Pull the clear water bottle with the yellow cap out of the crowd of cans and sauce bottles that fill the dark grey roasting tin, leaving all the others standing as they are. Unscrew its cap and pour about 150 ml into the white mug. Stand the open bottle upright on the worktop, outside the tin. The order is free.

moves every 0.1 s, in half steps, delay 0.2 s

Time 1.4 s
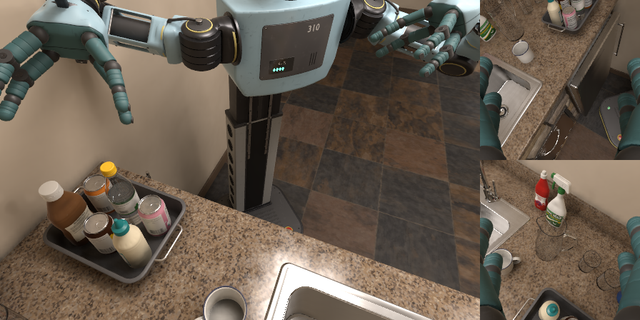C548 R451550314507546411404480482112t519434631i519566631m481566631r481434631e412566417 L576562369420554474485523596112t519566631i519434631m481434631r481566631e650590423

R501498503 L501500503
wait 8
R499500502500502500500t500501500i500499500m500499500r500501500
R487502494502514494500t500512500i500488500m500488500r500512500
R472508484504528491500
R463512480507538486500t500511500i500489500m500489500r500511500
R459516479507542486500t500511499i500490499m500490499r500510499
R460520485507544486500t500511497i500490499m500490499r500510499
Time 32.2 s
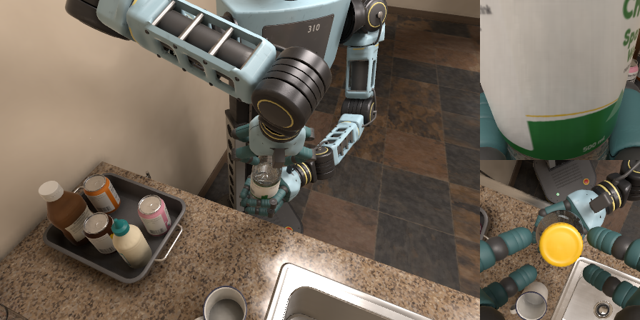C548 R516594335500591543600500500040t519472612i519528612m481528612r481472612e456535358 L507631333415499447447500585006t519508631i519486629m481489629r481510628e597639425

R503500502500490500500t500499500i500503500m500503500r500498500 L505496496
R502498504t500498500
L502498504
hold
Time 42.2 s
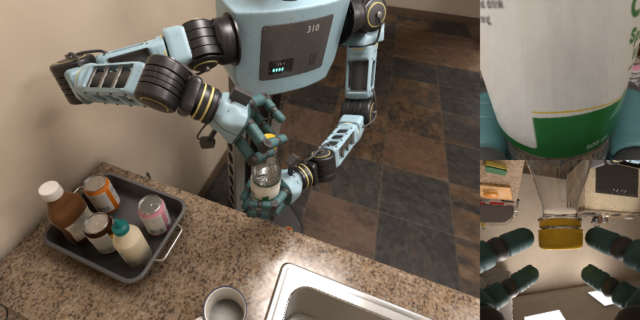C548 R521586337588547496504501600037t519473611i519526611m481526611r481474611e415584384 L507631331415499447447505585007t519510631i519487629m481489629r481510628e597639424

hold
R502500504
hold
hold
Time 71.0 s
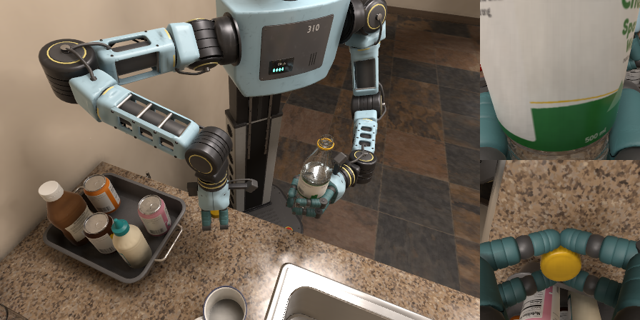C548 R489647333500600501504501400000t519494608i519507610m481509610r481491610e424570368 L533630332416492447447504584008t519510631i519485630m481489628r481510628e607640433

R499606502e571470437
R499584502e565480447
R499560502e554488459 L501498503
R501532503e533494476
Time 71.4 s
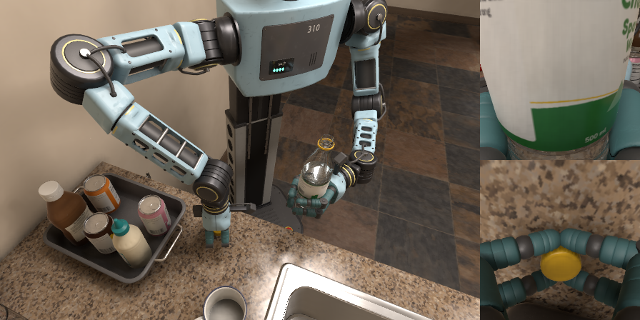C548 R489668333499600500504500400000t519494608i519507610m481509610r481491610e434564357 L533630332416492447447504584008t519510631i519485630m481489628r481510628e607640433

Re521496487
hold
R501498503500500500500
hold
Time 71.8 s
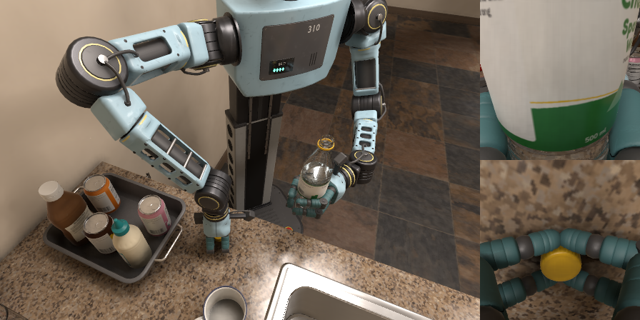C548 R488674333500600500504500400000t519494608i519507610m481509610r481491610e441562352 L533630332416492447447504584008t519510631i519485630m481489628r481510628e607640433

hold
hold
Re487518505
Re476526510
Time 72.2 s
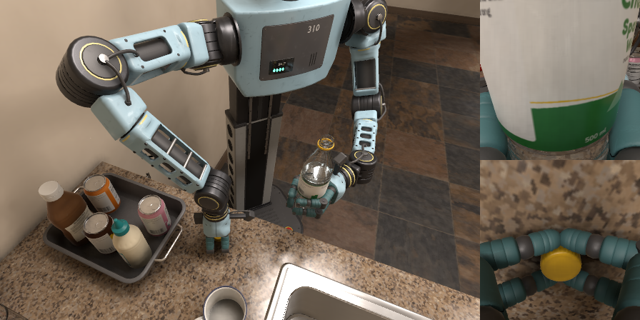C548 R488674333500600500504500400000t519494608i519507610m481509610r481491610e441562352 L533630332416492447447504584008t519510631i519485630m481489628r481510628e607640433

R501500503t500505498i500490494m500491494r500509494e476530510
R501502503t500494510i500502508m500502508r500498508e491516503
R501504503t500470521i500528520m500527520r500473520e505504496
Rt500460520i500540520m500538520r500462520
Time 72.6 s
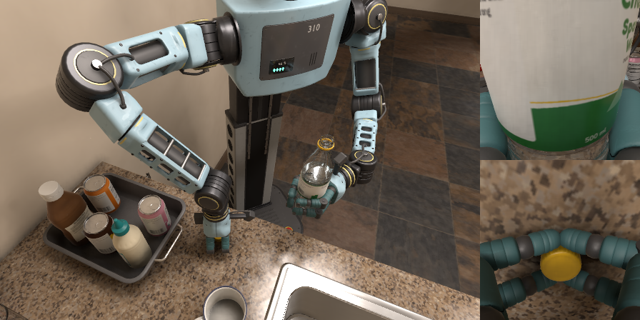C548 R489674333500600500504500400000t519493610i519507610m481509610r481491610e438565353 L533630332416492447447504584008t519510631i519485630m481489628r481510628e607640433

Rt500453515i500544515m500541515r500459515
R499504497500500500500t500457507i500538506m500535507r500464507
R496508495t500483494i500504485m500502485r500495486
Rt500507475i500489480m500487480r500506480
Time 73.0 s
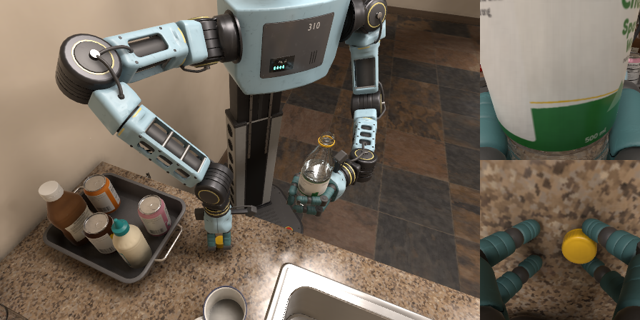C548 R490669333501600499504499400044t518472629i519532630m481534629r481471629e437564355 L533629334416492447447505584008t519510631i519485630m481489628r481510628e607640433

Rt500517472i500481484m500480480r500515481
R499498509t500515483i500486489m500486488r500513489
Rt500505498i500491495
Rt500503501m500495498r500506498
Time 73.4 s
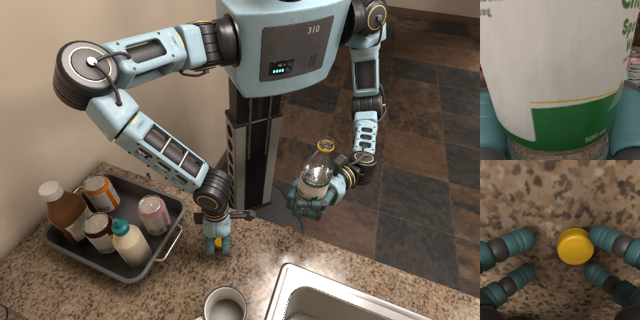C548 R489671331501600500504500400035t518477607i519528613m481527612r481472612e437565355 L533630332416492447447504584008t519510631i519485630m481489628r481510628e607640433

Rm500498500
R500490500t500501501i500498499
R501466503r500501500e497474508 L501498503
R502436504e487462520
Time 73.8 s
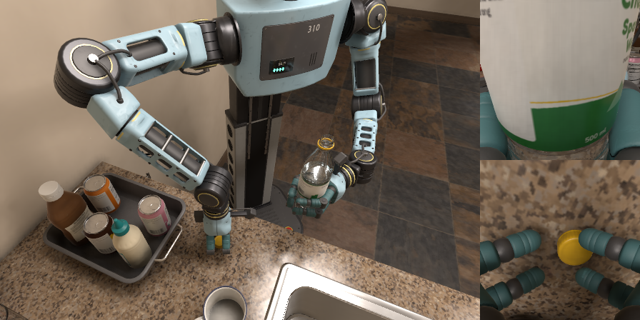C548 R489671332500600499504499400026t519479608i519521610m481521609r481479609e437564355 L533630332416492447447504584008t519510631i519485630m481489628r481510628e607640433

R504404505499500497500
R504402505
R504432505
hold
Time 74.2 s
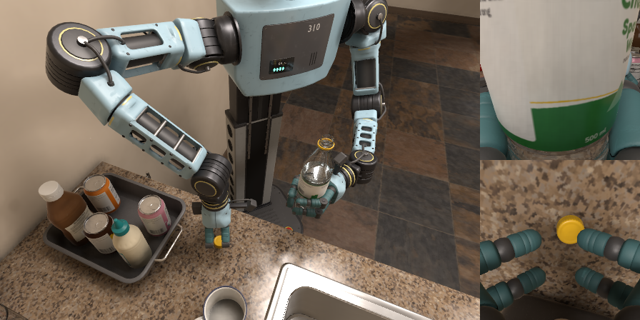C548 R489659332502600499504499400025t519479609i519520609m481521609r481480609e434560358 L533630332416492447447504584008t519510631i519485630m481489628r481510628e607640433

hold
hold
R501498503
R502484504501502496500t500493503i500507503m500507503r500492503
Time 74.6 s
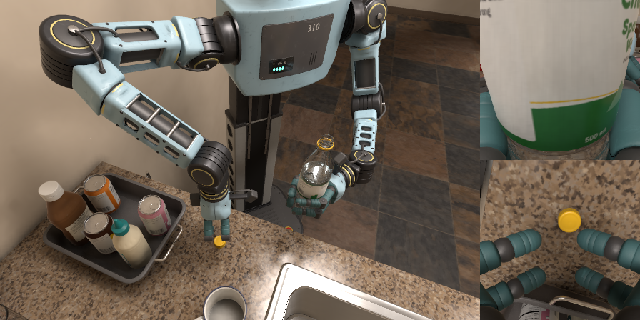C548 R490653332502600499504499400025t519479609i519520609m481521609r481480609e431558362 L533630332416492447447504584008t519510631i519485630m481489628r481510628e607640433

R509450501502502482500t500482514i500521517m500521517r500479517
R517424500503502471500t500472521i500531521m500530521r500469521
R525420505502500461500t500479517m500525517r500475517e431618574
R530432509503500456500i500515508e449674572
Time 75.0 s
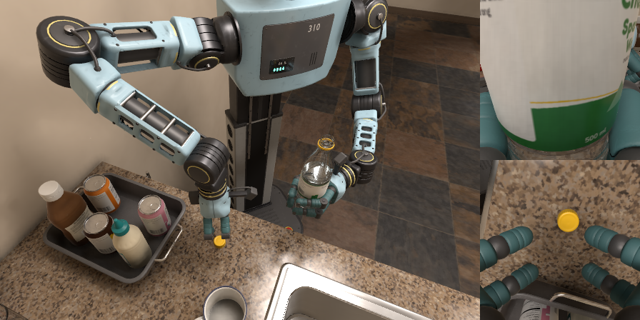C548 R491649332508600500503500400048t519467618i519531619m481532619r481468619e428560365 L533630332416492447447504584008t519510631i519485630m481489628r481510628e607640433

R534446511503500453500t500495503e474686567
R532454510501500455500t500497501e500660558
R529462510501500455500e509616552
R529466510501500455500e512588547
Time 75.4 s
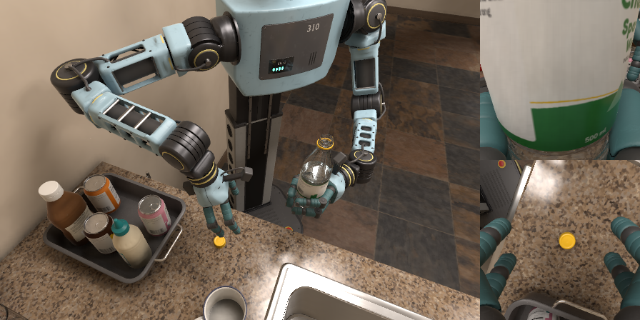C548 R496637332534594501503500400086t519450631i519552631m481552631r481448631e418585378 L533630332416492447447504584008t519510631i519485630m481489628r481510628e607640433

R529470510501500455500
R529472510501500455500
R529474507501500455500
R530474509501500455500
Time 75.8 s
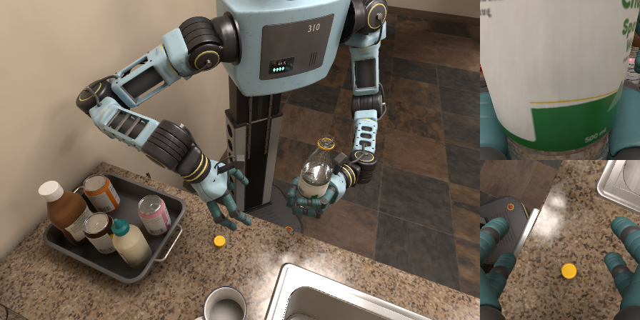C548 R502631334558582502503500400087t519449631i519552631m481552631r481448631e420603386 L533630332416492447447504584008t519510631i519485630m481489628r481510628e607640433

R530474509501500455500
R532474510501500455500
R532474510501500455500
R532474510501500455500
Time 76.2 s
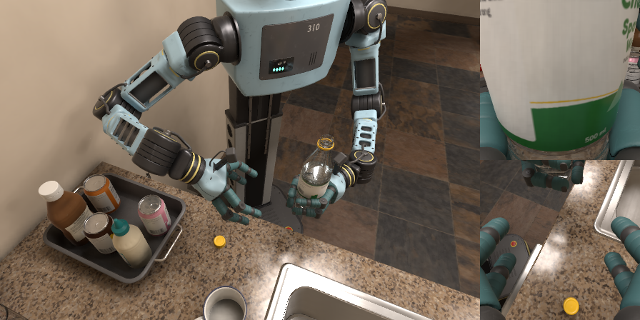C548 R508626334578563503503500400087t519449631i519552631m481552631r481448631e423613393 L533630332416492447447504584008t519510631i519485630m481489628r481510628e607640433

R532474510501500455500
R533474508500500454500
R536474507500502454500
R542474509501500455500
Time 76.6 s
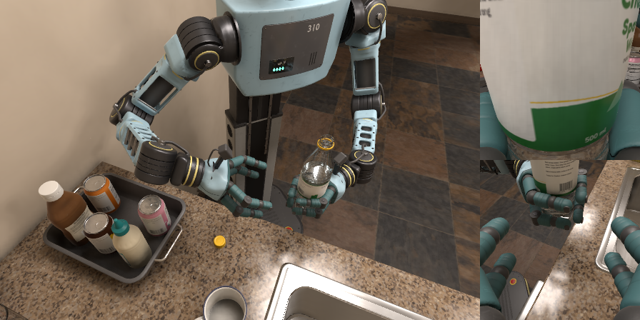C548 R514621336592539503504500400087t519449631i519552631m481552631r481448631e429622398 L533630332416492447447504584008t519510631i519485630m481489628r481510628e607640433

R554476510501500455500
R563478511501500460500
R571482509501500470500
R574488509502500479500
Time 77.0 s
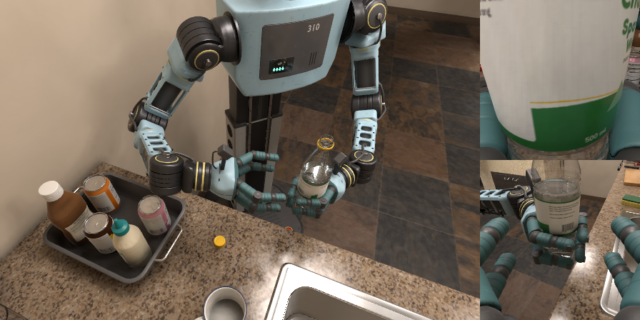C548 R522616336599513503504500400087t519449631i519552631m481552631r481448631e437630402 L533630332416492447447504584008t519510631i519485630m481489628r481510628e607640433

R573492506
R570496507
R566500506
R556500507
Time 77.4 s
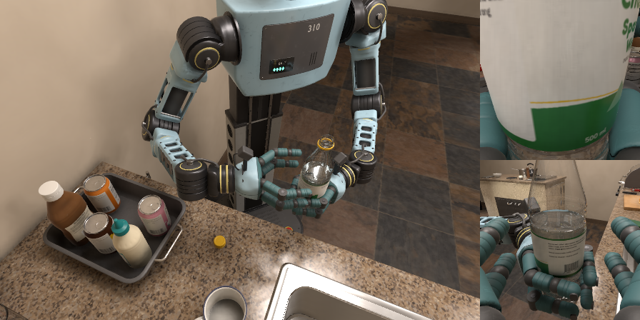C548 R535614337600500504504501400087t519449631i519552631m481552631r481448631e445635401 L533630332416492447447504584008t519510631i519485630m481489628r481510628e607640433

hold
R514498505
R502500504
hold
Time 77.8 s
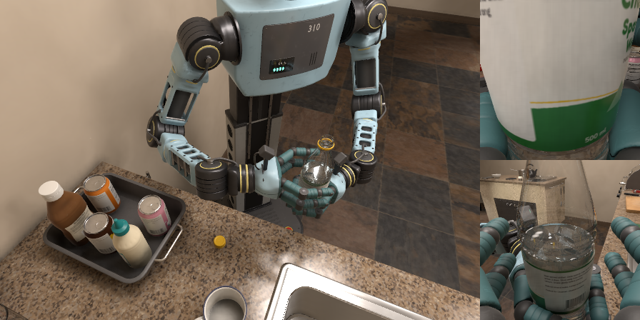C548 R543614338600500504504501400087t519448631i519552631m481552631r481448631e448637397 L533630332416492447447504584008t519510631i519485630m481489628r481510628e607640433

hold
hold
hold
R501500503
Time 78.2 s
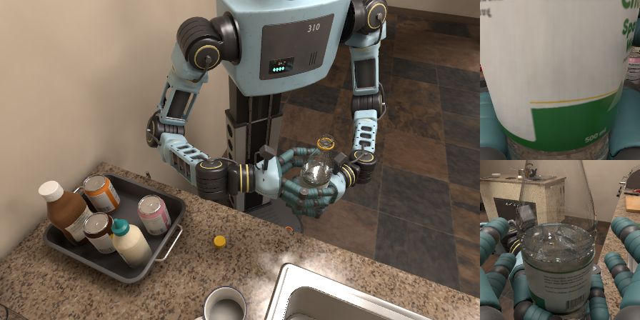C548 R543614338600500503503501400087t519448631i519552631m481552631r481448631e448637397 L533630332416492447447504584008t519510631i519485630m481489628r481510628e607640433

hold
R501500503
hold
hold
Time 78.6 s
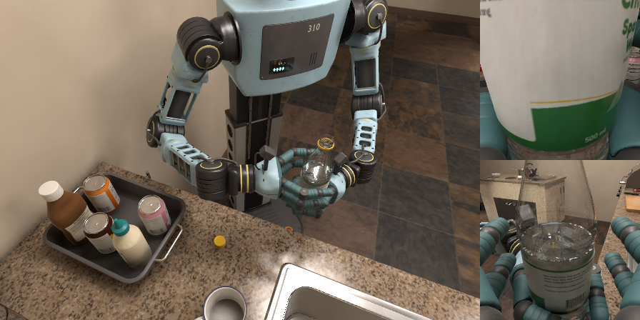C548 R543614338600501504504501400087t519448631i519552631m481552631r481448631e448637397 L533630332416492447447504584008t519510631i519485630m481489628r481510628e607640433

R505498503t500504500i500496500m500495500r500505500
R507498504
Rt500504500i500496500m500495500r500505500
Rt500504500i500496500m500495500r500505500
Rt500504499i500496500m500495498r500505498
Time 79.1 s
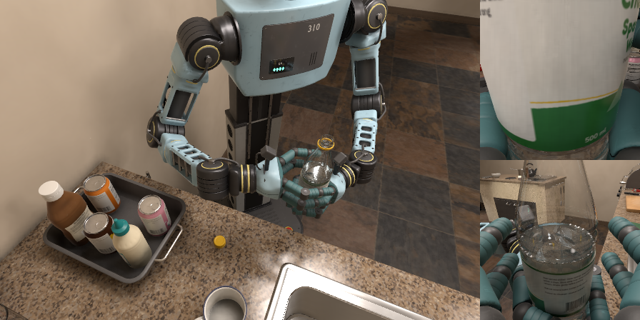C548 R544614338600501504504501400081t519452631i519549631m481548631r481452631e449637397 L533630332416492447447504584008t519510631i519485630m481489628r481510628e607640433

Rt500504497i500496499m500495496r500505495
Rt500505493i500496497m500494491r500506491
Rt500505491i500495494m500495491r500505491
Rt500505491i500495491m500495492r500505492
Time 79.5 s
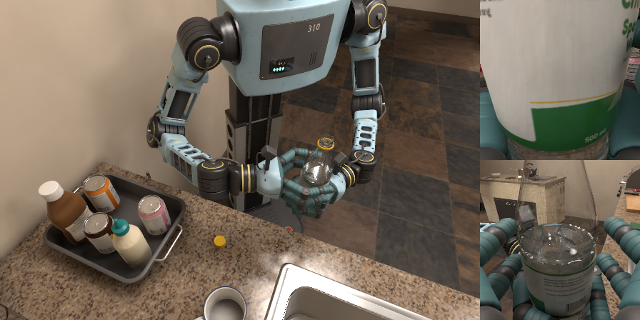C548 R544614338600501504504501400072t519457629i519545631m481543629r481458628e449637397 L533630332416492447447504584008t519510631i519485630m481489628r481510628e607640433

Rt500506492i500495491m500494493r500506493
Rt500501499i500495492m500494494r500500501
Rt500499502i500494493m500493494
Rt500498503i500493494m500501501r500498503
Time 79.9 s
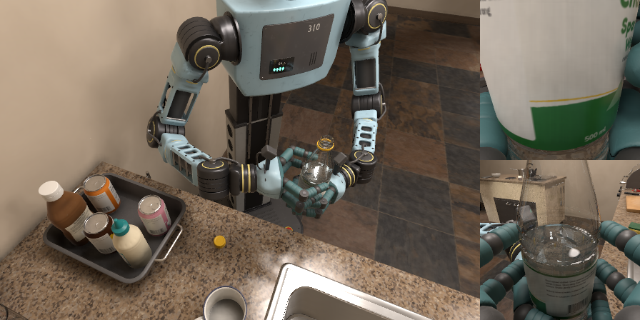C548 R544614338600501504504501400059t519463619i519538622m481536619r481463619e449637397 L533630332416493447447504584008t519510631i519485630m481489628r481510628e607640433

Ri500493494
R501500503t500502500i500500501m500499500r500502500
Rt500509498i500492499m500488496r500513498
Rt500516496i500484496m500479492r500523494
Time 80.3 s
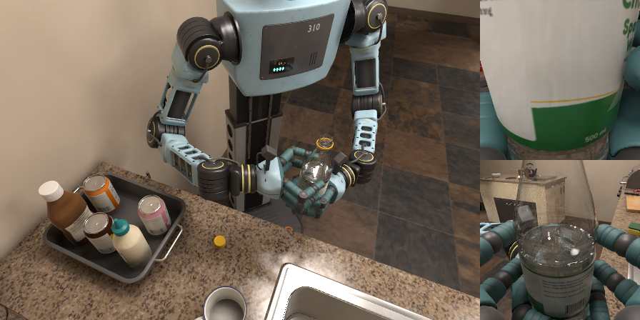C548 R544614338600501504504501400056t519460622i519533616m481536619r481460622e449637397 L533630332415493447447505584008t519510631i519486630m481489628r481510628e607640433

Rt500520494i500476491m500475489r500528491
Rr500526491
Rt500517495 Li500506498
Ri500479491m500478490 Li500505499
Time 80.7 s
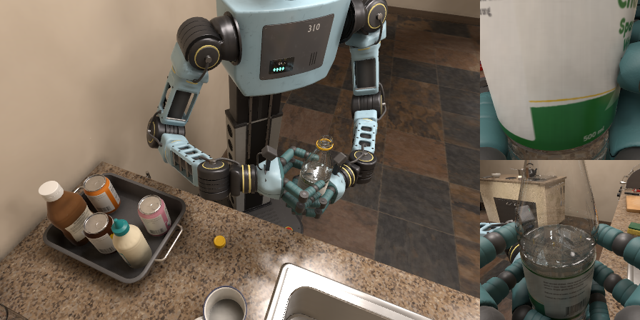C548 R544614338600501504504501400050t519464621i519531617m481532617r481465622e449637397 L533630332416493447447504584007t519510631i519487629m481490628r481510628e607640433

L502498504t500495498i500503499m500501499r500498499
Lt500498500i500501500m500501500r500499500
Lt500501500i500499500m500499500r500501500
Lt500503500i500497500m500496501r500503500
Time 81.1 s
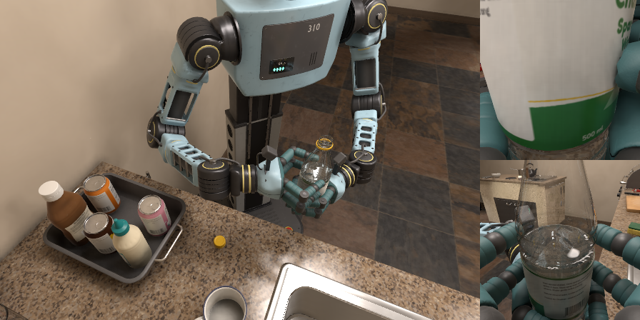C548 R544614338600501504504501400050t519465621i519530617m481531617r481465621e449637397 L533630332416493447447504584007t519511632i519487629m481490628r481510628e607640433

Lt500504499i500495500m500495500r500505500
Lt500519498i500481501m500481502r500519502
Lt500529498i500469502m500466502r500531503
R501496503498500499500 L501500503500500500500t500538497i500461500m500453500r500541501
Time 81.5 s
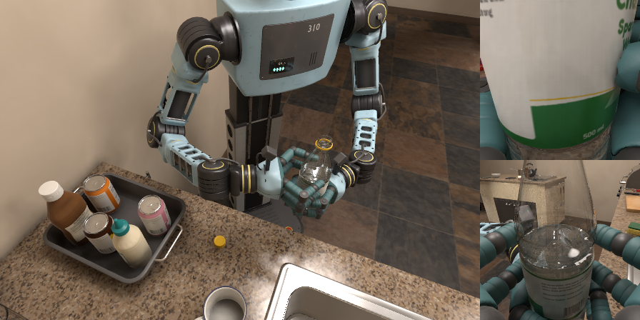C548 R544614338600501503503501400049t519465621i519530617m481531617r481465621e449637397 L533630332416492447447504584017t519516632i519483629m481486628r481515628e607640433

L501500503t500537499i500465501m500463501r500537501
Lt500523500i500478500m500475499r500523500
Lt500510501i500490500m500488500
Lt500503500i500494499m500495500r500506499
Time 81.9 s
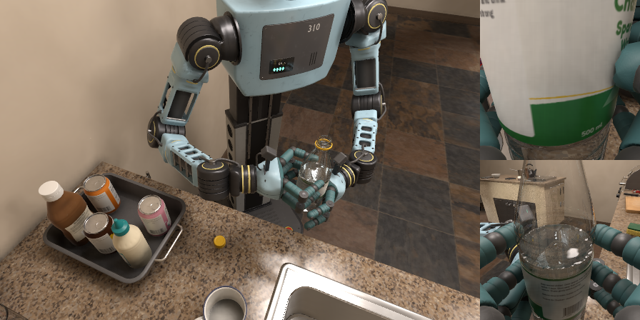C548 R544614337600500503503500400049t519465620i519530617m481531617r481465621e449637397 L533630332416492447447504584101t519560631i519443632m481442631r481557632e607640433

Lt500501500
R494498501502504501500 L512500511
R485498494506512499500 L535502524r500502500e508506527
R471500485507522497500 L562504540500498500500e518506551
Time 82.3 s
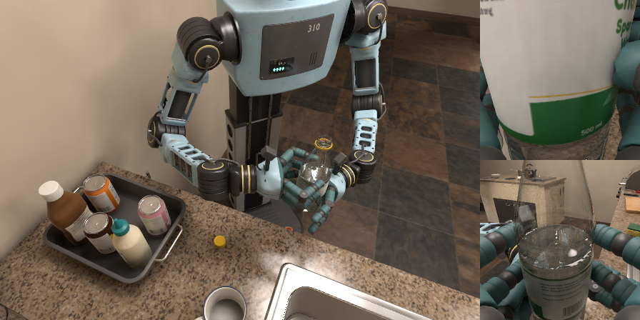C548 R544614337600500503503500400049t519465620i519530617m481531617r481465621e449637397 L533630332416493447447504584112t519566631i519435631m481434631r481565631e607640433

R461500479511532495500 L586504556501496498500
R456504473513538495500 L602500560505490496500
R456508468514540493500m500479491 L613494555509480494500
R461514464513542495500 L609490542514470490500
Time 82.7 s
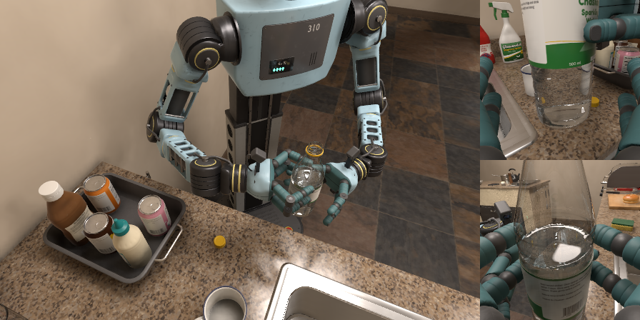C548 R538614334599498489489505401049t519465620i519530617m481531617r481465621e447637402 L544631339417494445445504583112t519566631i519434631m481434631r481566631e611640441

R465518462513542495500 L598486530518464488500
R471522461516544494500 L586482522518462488500
R475526459516544494500 L580480518518462488500e567448548
R481532456514542493500 L570480518514466490500e540464544
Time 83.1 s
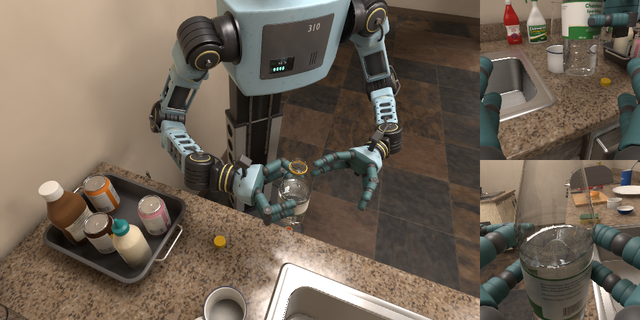C548 R532617327594497465466515407049t519465620i519530617m481531617r481465621e447637412 L563630345428505431431501572112t519566631i519434631m481434631r481566631e624635455

R487536455514542493500 L558482515513470492500e510484538
R491540456516542494500 L539488510509478494500
R491542456517542492500 L521494505
R493546457519540489500 L508498503
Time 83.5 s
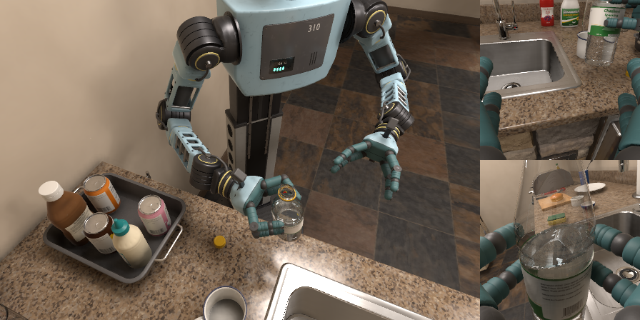C548 R528623318581497442444525421049t519465620i519530617m481531617r481465621e451638418 L575627348443516419418499557112t519566631i519434631m481434631r481566631e633628463

R495546458522538486500
R495546461524534482500
R496546466526528479500
R496544473528522476500
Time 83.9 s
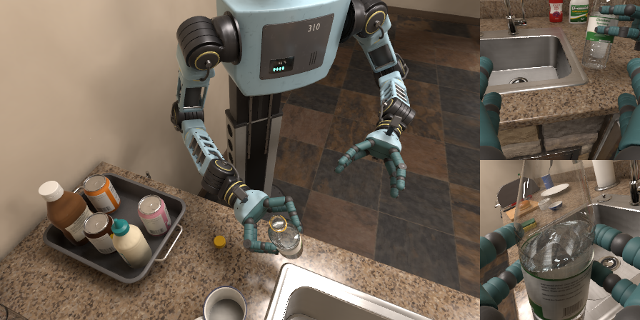C548 R526632309565500424430537440049t519465620i519530617m481531617r481465621e461641421 L577626348446517417416500554112t519566631i519434631m481434631r481566631e632628465

R493542481529516471500
R492538487530510467500
R491534492528506466500
R492530494528502466500e527502499
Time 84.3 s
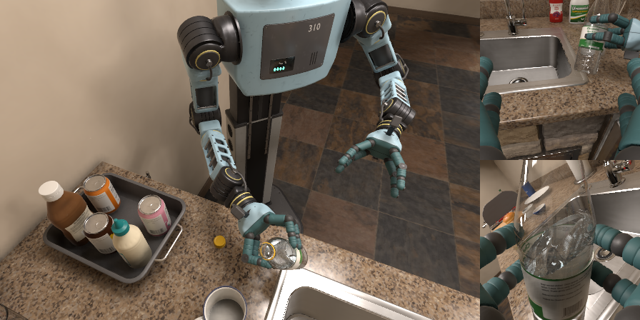C548 R525640304555505417430557457049t519465620i519530617m481531617r481465621e475643424 L577626348446517417416500554112t519566631i519434631m481434631r481566631e632628465

R491526496528500466500
R491522496527500463500
R491520496527500463500
R491518496526500465500
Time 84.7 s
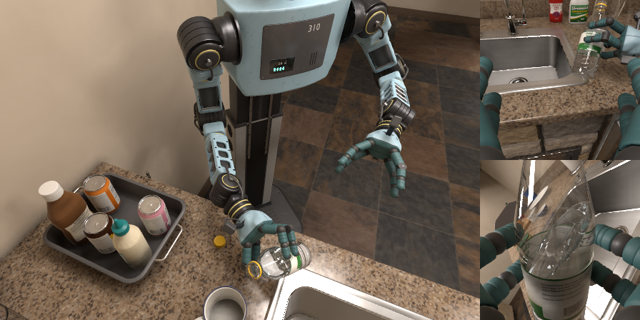C548 R524645303556507417444577469049t519465620i519530617m481531617r481465621e479643424 L577626348446517417416500554112t519566631i519434631m481434631r481566631e632628465

R489514495528500466500
R489510495524500468500
R491506496521502473500
R494502498515500481500t500516495m500480492r500524491
